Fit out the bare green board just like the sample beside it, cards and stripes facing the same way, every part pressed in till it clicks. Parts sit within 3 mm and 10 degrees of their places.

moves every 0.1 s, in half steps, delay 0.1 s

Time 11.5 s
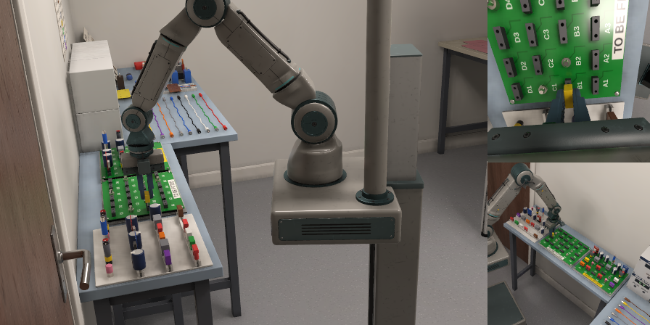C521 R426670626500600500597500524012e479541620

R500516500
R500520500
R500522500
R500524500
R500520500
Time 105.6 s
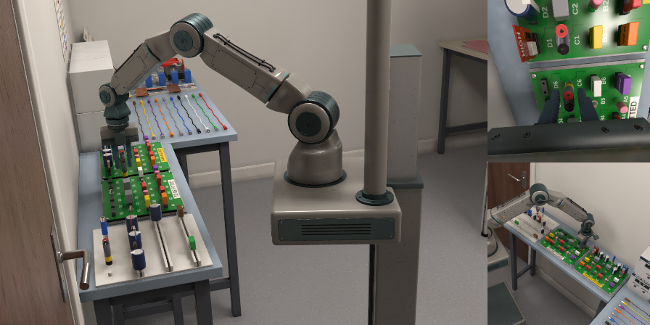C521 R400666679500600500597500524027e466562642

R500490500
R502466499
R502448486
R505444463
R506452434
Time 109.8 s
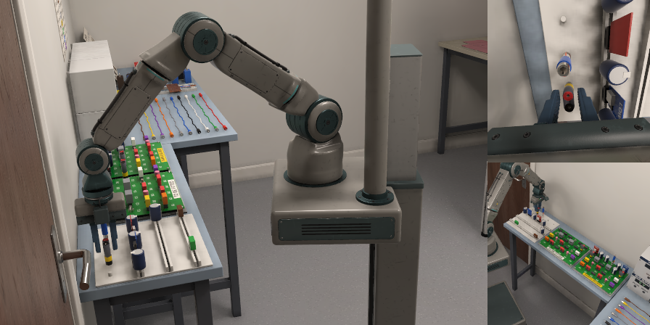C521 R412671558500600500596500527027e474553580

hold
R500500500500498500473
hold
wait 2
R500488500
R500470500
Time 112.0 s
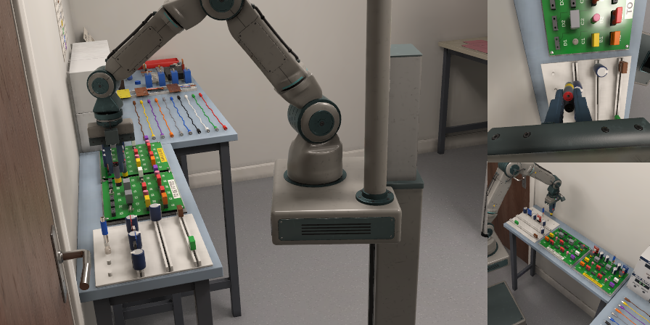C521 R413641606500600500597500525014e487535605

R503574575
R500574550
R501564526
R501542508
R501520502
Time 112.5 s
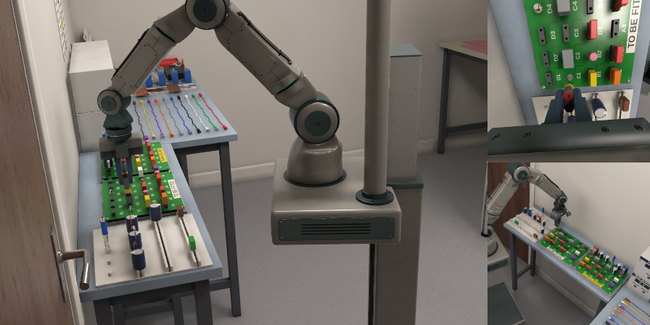C521 R413658623500600500597500525014e478541612

R500506500
R500500500500502500500
hold
hold
hold
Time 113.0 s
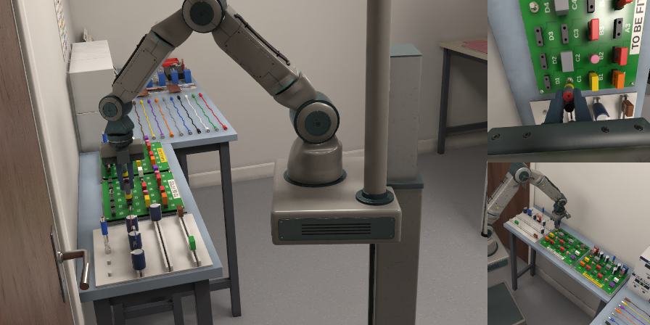C521 R414661623500600500597500524014e477542612

R502508499
R503514501
R503518501
R501516502
R500514500
R500514500
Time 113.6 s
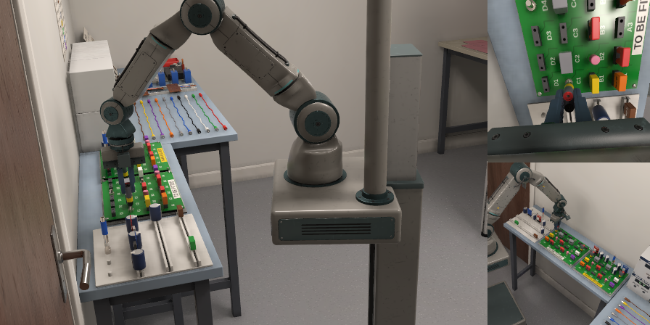C521 R414664623500600500597500524014e476544612

R500514500
R500516500
R500520500
R500524500
hold
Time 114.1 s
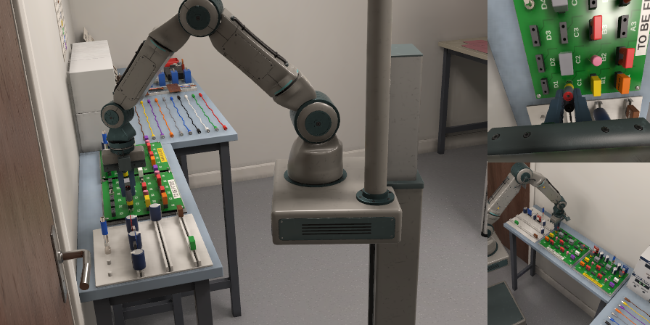C521 R414666623500600500597500524014e474545612

hold
R500506500
R500496500
hold
hold
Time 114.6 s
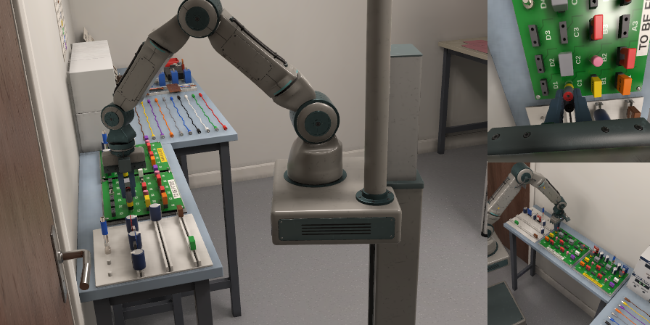C521 R414667623500600500597500524014e474545612

R500494500500500500528
hold
hold
hold
R500498500
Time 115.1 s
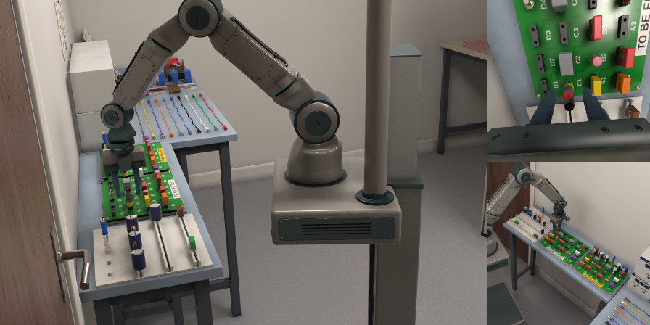C521 R414666623500600500597500524042e475545612

R502482499
R504464498
R515456489
R530460478
R553472461500498500500
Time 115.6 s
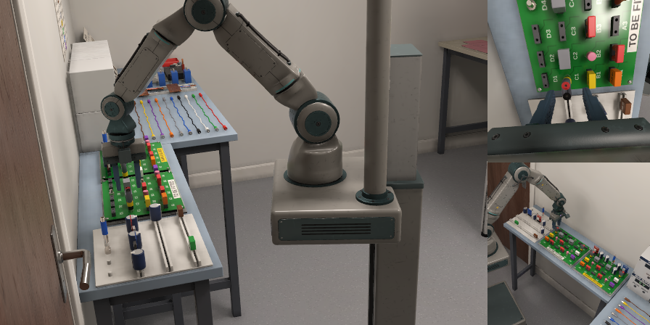C521 R416659622500600500597500524042e478541611

R571486447
R575506443
R565524449
R543536468
R521536484
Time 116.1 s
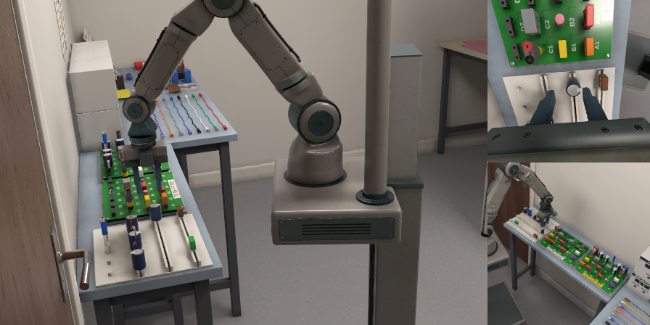C521 R432660609500600500597500525042e489534606

R507524497
R502510499
R500502500
hold
hold
R498512501
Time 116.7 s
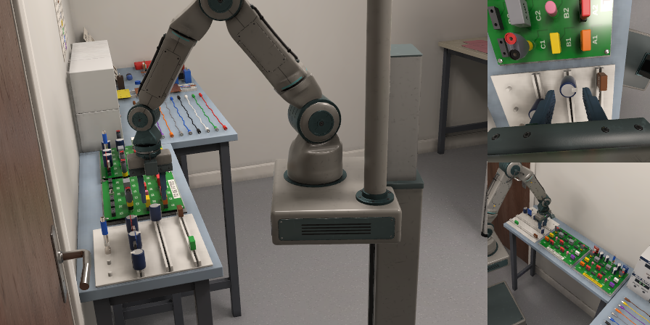C521 R434664608500600500597500525042e487535605

R498524501500498500500
R498534501
R500534500
R500528500
R500520500
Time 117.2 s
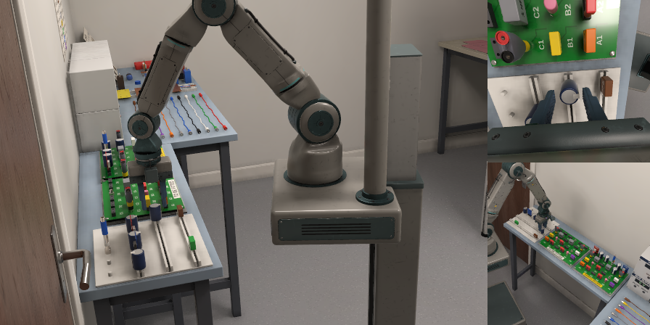C521 R434670608500600500597500526042e483538605

hold
hold
hold
hold
R500500500500500500460
R500500500500500500460
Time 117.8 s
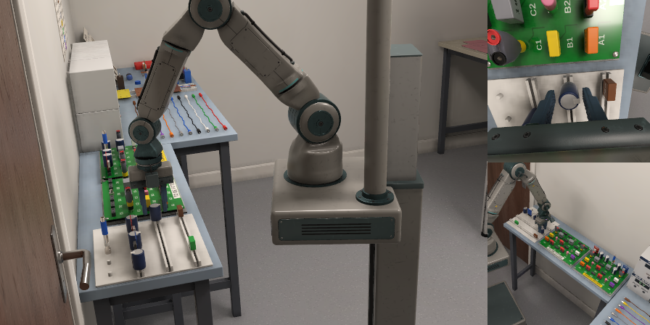C521 R434672608500600500597500526042e481540605

R500500500500500500463
hold
R500496500
R500482500
R500464504
R490444522e532474519
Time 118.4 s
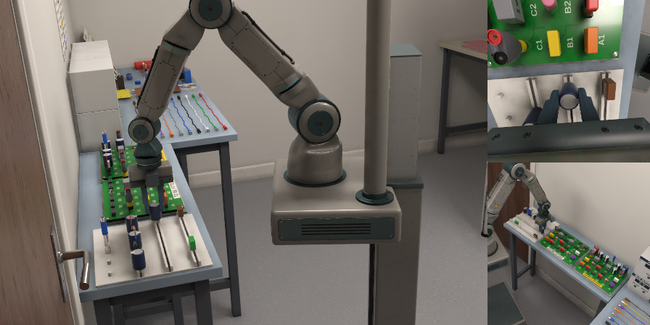C521 R434671608500600500597500526028e482539605

R477434543
R466440567
R459454581
R454466590500502500500
R452478595
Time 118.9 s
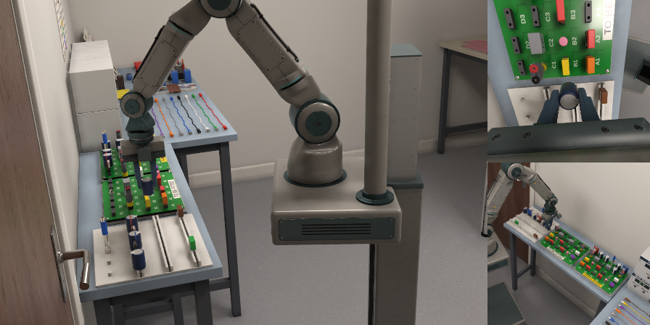C521 R427657621500600500597500526028e487534611

R452488595
R452496595
R452500595
R451504596
R452508593
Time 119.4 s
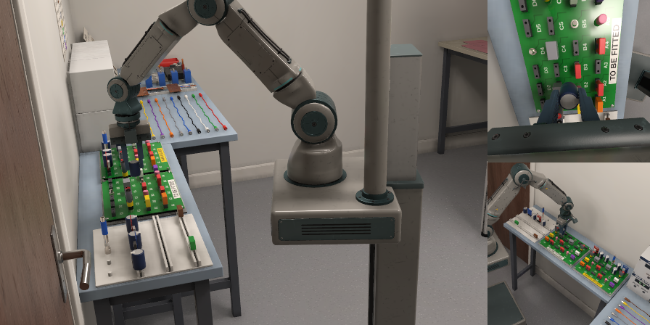C521 R415654645501600499597500525028e480541622

R453514591
R460520579
R470526561
R482534534
R494538511503502501500
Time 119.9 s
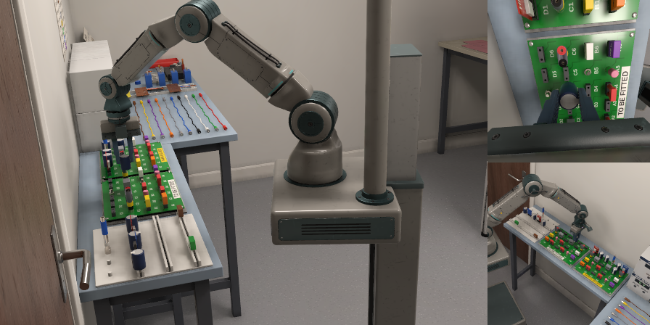C521 R404658666500600499597500525028e470552634

R499528498
hold
R500500500
hold
hold
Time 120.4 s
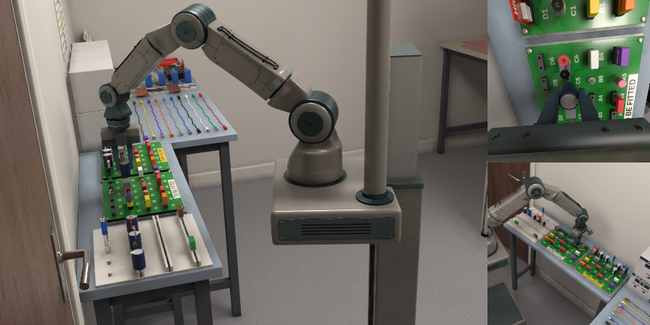C521 R403664668500600500597500524028e468555635

R500500500
R500502500
R500508500
R497516499
R497518499
R498516501
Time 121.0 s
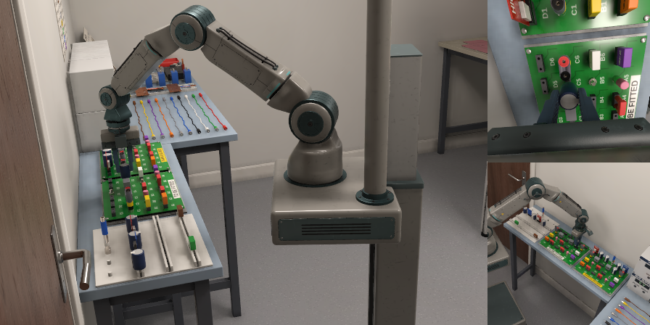C521 R403666668500600500597500524028e467556635

R500514500
R502514499
R500516500
R500522500
R500524500
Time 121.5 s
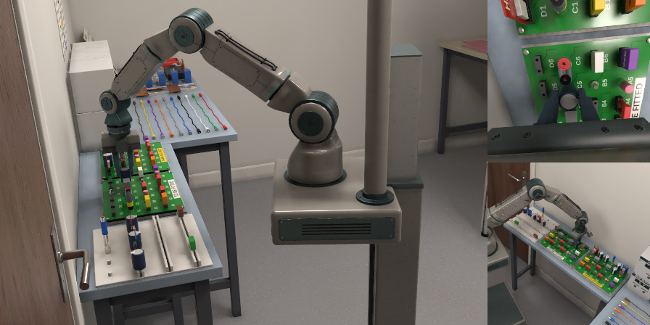C521 R402669668500600500597500524028e466558636

R500526500500500500500
R500524500
R500516500
R500508500
R500500500
R500498500
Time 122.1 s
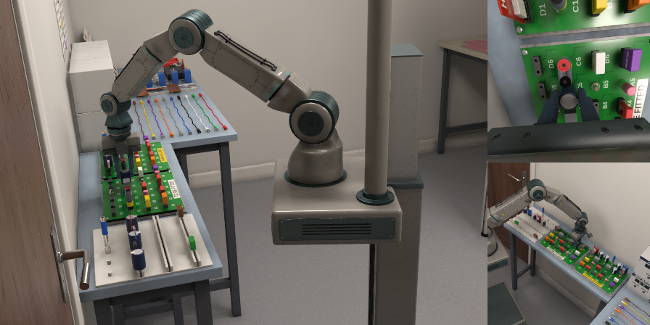C521 R402670668500600500597500525028e465559636

R500498500500500500500
hold
hold
hold
R500498500500500500514
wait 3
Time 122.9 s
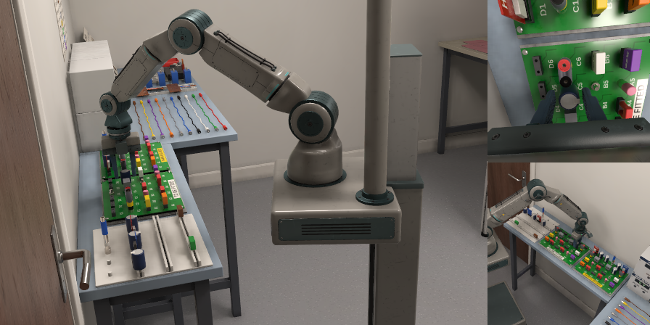C521 R402670668500600500597500525042e466559636

R502496499
R502480499
R502460495
R506452473
R512458447
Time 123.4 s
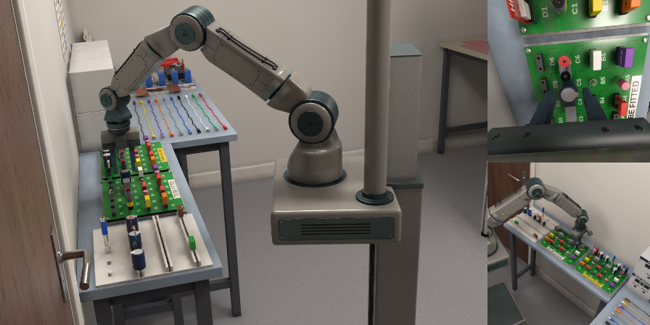C521 R403665667500600500597500525042e467557635

R519468419
R523476403
R526484395
R525492393
R527496392
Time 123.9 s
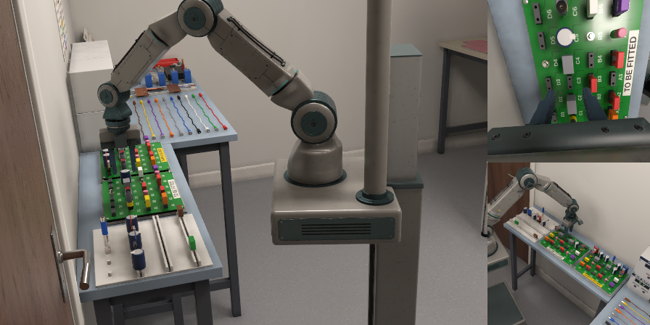C521 R408658644500600500597500525042e474546623

R526498390
R526500390
R525502393498498501500
R525504393
R525506393
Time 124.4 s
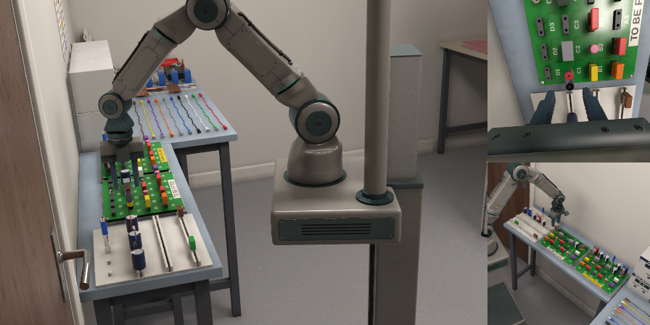C521 R415658616499600500597500526042e479540609

R525510397
R522516407
R517522434
R509526461
R504520485
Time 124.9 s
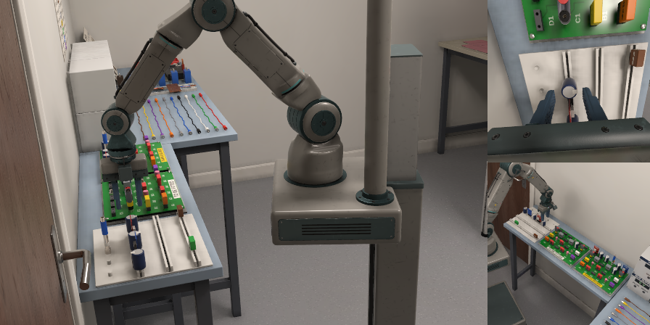C521 R421662594500600500597500525042e482540598

R500510496
R500502500
hold
hold
R500512500
R500524500
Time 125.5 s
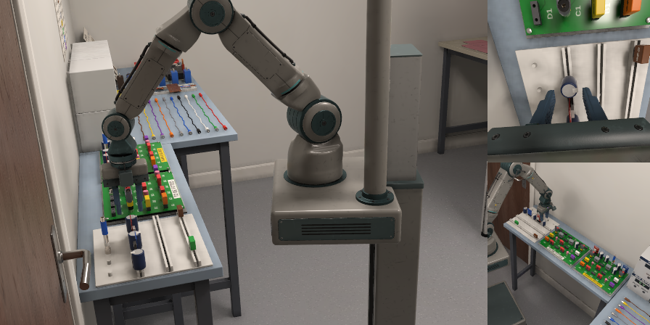C521 R421664593500600500597500526042e481541596

R500534500
R500534500
R500528500
R500520500
R500510500
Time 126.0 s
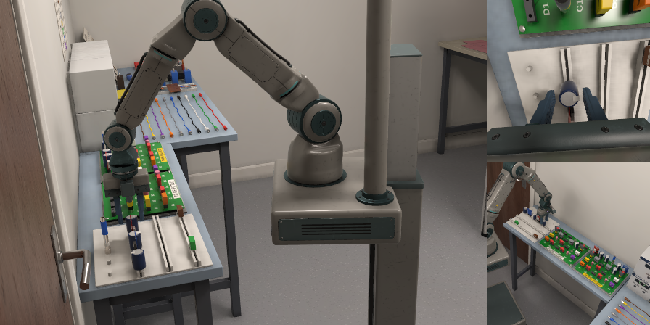C521 R421671593500600500597500526042e477545596

hold
hold
R500500500500500500460
R500500500500500500460
R500500500500500500470
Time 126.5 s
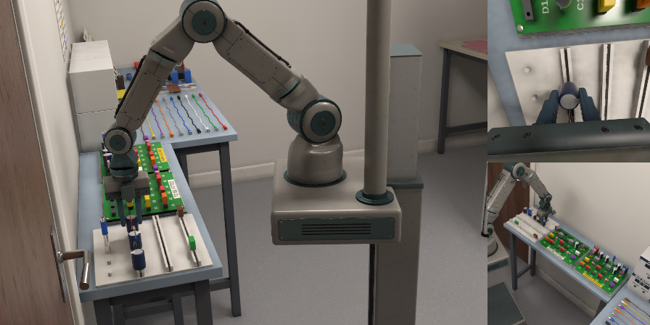C521 R421673593500600500597500526029e476545596

hold
R501496502
R501480502
R500460504
R494438516e526472519
R486424532
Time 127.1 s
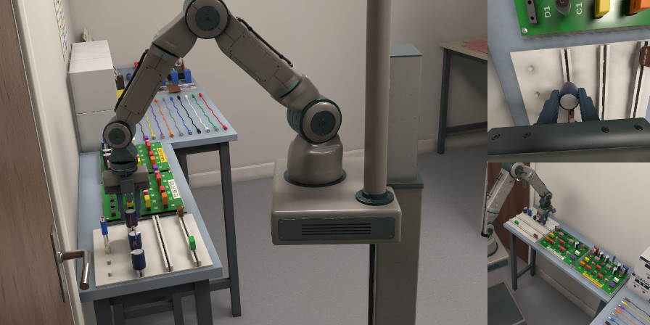C521 R421667593500600500597500526028e478543596

R476424559
R470434576
R464450588
R461464594
R460478598502502499500
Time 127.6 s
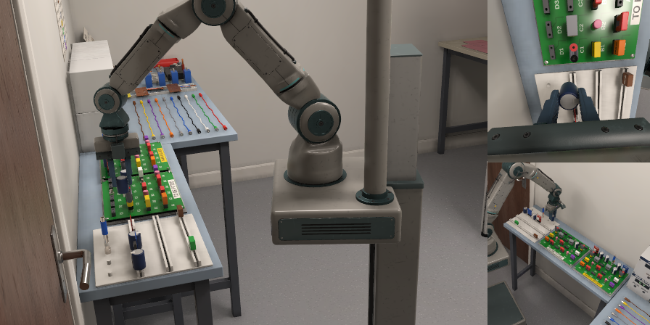C521 R413651611500600500597500526028e483538605

R459488601
R459496601
R459500601500500500500
R459506601
R458510599
